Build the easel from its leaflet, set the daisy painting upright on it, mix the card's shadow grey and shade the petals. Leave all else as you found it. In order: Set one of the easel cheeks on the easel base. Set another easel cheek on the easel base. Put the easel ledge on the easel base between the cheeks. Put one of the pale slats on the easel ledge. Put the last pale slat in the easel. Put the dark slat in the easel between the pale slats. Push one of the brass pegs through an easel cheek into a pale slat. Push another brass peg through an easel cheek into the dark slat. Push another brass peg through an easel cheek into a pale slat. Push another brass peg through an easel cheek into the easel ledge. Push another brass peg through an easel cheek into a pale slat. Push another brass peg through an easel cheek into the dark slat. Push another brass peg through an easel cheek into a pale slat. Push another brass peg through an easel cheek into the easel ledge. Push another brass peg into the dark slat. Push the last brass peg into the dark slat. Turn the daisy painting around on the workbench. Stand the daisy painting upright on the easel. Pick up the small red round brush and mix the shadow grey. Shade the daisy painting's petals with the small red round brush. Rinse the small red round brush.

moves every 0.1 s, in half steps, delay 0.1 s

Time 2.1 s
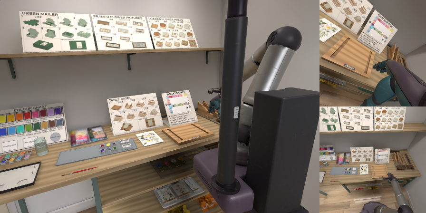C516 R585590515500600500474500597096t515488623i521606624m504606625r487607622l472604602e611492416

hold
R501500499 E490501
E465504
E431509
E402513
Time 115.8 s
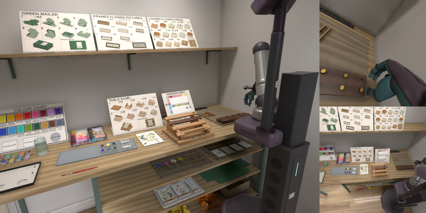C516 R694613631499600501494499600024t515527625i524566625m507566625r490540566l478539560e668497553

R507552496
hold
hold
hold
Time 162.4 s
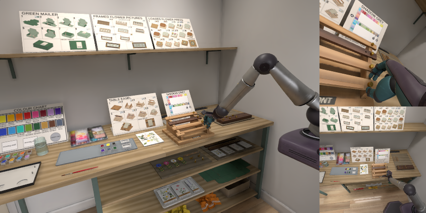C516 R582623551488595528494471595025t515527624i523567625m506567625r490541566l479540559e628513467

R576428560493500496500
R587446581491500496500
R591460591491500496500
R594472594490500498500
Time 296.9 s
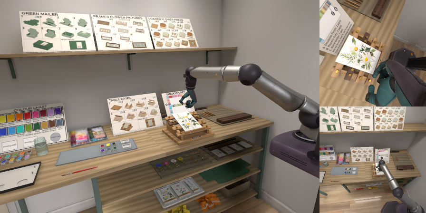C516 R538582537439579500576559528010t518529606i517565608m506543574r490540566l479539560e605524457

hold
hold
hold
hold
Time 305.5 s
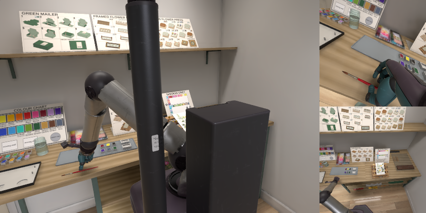C516 R391639456474596490465500594010t518529606i517565608m506543574r490540566l479539560e453521395

R500526498
R500520498
R502512498
hold
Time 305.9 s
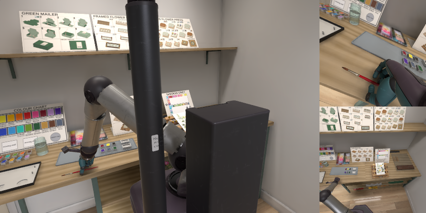C516 R390644456475596490465500594010t518529606i517565608m506543574r490540566l479539560e452524397

hold
Rt500504500i501495500
hold
Rt500504500
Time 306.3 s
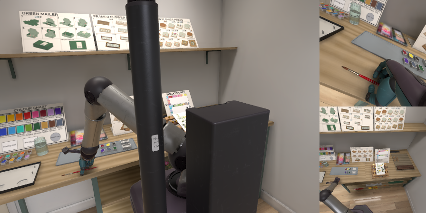C516 R390645456475596490465500594009t518529606i518564608m506543574r490540566l479539560e452525397

Ri500495500
Rt499502500i500495500
Rt499502500i500495500
Rt500503500i501495500
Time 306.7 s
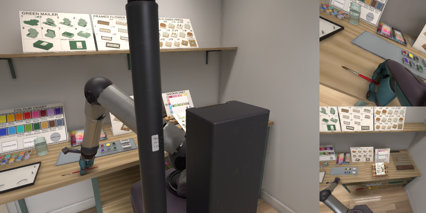C516 R390645456475596490465500594002t518534606i518557608m507543574r490540566l479539560e452525397

Rt500503500i501495500
Rt500503500
Rt500500499i500499499
Rt500502498i500498498m500500498r500500498l500501498
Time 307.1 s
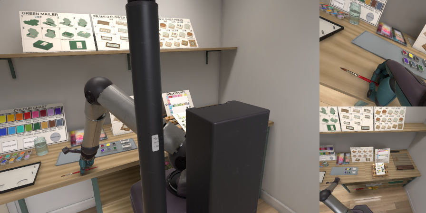C516 R391645456475596490465500594000t517536606i519553608m507543574r490540566l479539560e452525397

Rm500500497r500500497l500500497
Rt501504499i501497499m500500497
Ri501496499m500500497r500500497l501500498
Rt501504499i501496498m500500497r500500497l501501498
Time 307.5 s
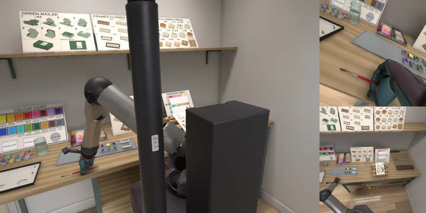C516 R390645456475596490465500594000t517536605i519553607m507543572r490540563l479539557e451525397

R500492498t500505498i500495497m500500497l501501498
R500484498t501506498i501494497m500500497r500500497l500500498
R500476500t501505498i501495498m500500497l500500498
R502474500t500503499i500497498m500500497r500501497l500500498
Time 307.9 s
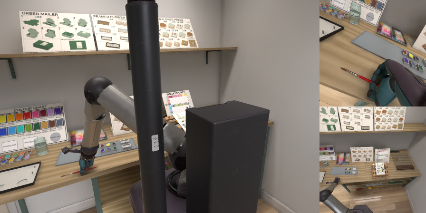C516 R390644456475596490465500594000t518536606i519553608m507544568r490540560l479540555e452524397

R502470500i499497498m500501498r500501499l500501499
R502466498r500502500
R502464498m500500501r500501501
R504466499l500500501
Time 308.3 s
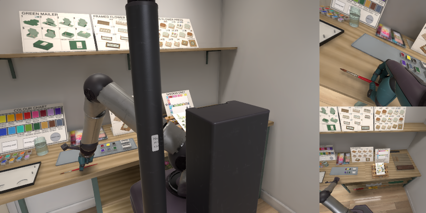C516 R390640456475596490465500594000t517536606i519553608m507544565r490541558l478540553e453522394

R502474498
hold
hold
hold
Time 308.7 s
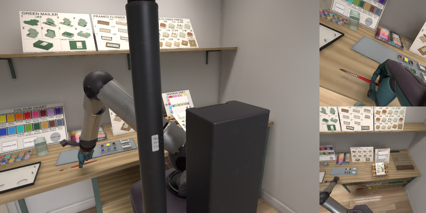C516 R390635456475596490465500594000t517536606i519553608m507544566r490542559l478540554e454519392

R511460478
R520422455t501502499m500500501r500500501
R527388436l501500501
R532382431
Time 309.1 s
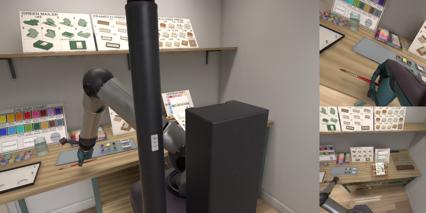C516 R391630453475596490465500594000t517536606i519553608m507544566r490542559l478540554e456515388

R532382431m500500501r500499501
R532384431
R530384431
R529390437
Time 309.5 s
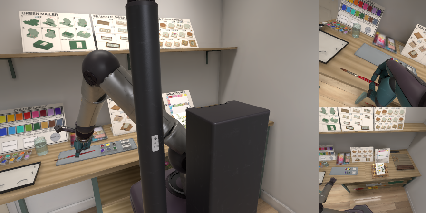C516 R396610441475596491465500594000t518536606i519553608m507543567r490541561l479540555e466504369

R520422455t500503499r499500499
R514458476m500501499l500500499
R506488493r500501499
Rt500502499
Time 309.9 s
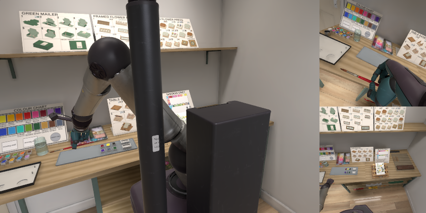C516 R400595433475596491465500594000t518536606i519553608m507544567r490541560l479540555e475500356

Rm500500501
Rl500500501
Rr500500501 B503504500
B509511500
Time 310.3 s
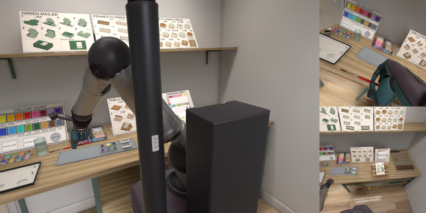C516 R400595433475596490465500594000t517536606i519553608m507544567r490542560l479540554e475500356

B516520500
B522528500
B527535500
B532541500
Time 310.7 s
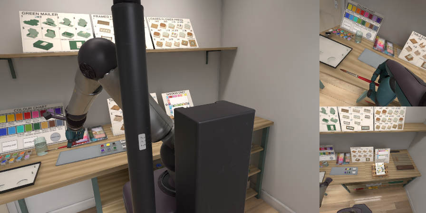C516 R391595435475596491465500594000t517536606i519553608m507544568r490542561l478540555e466500358

B537546499
B540550499
B542553500
R502498500 B543554500
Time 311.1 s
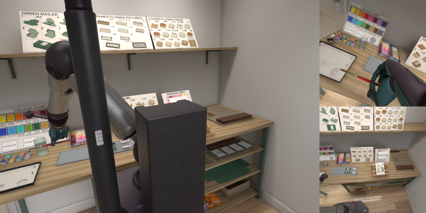C516 R368595442475596491465500594000t517536606i519553608m507544568r490542561l478540555e443500365

B544555500
B543554499
B541552500
B538548500
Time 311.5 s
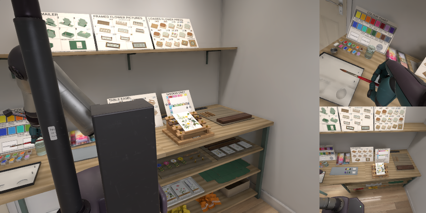C516 R340595450475596491465500594000t517536606i519553608m507544568r490542561l478540555e415500373

B535544500
B531539499
B526532500
B520525500
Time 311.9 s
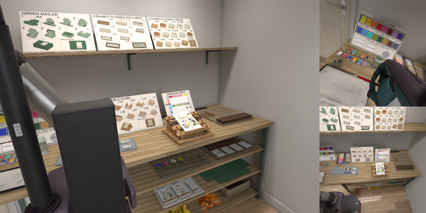C516 R316595457475596491465500594000t517536606i519553608m507544568r490542561l478540555e391499380

B513517500
B506509500
hold
hold
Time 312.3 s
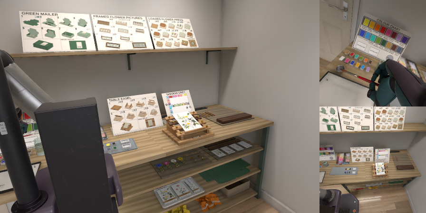C516 R307595460475596490465500594000t517536606i519553608m507544568r490542561l478540555e382499382

hold
R500500500500502500500
hold
hold
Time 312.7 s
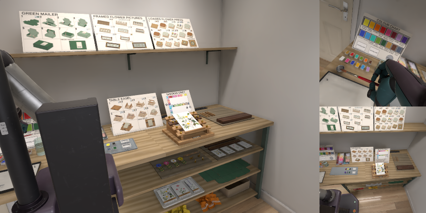C516 R307595459475596491465500594000t517536606i519553608m507544568r490542561l478540555e382500382

hold
R487488505495510513500
R471478512492520525500
R459470518488528534500
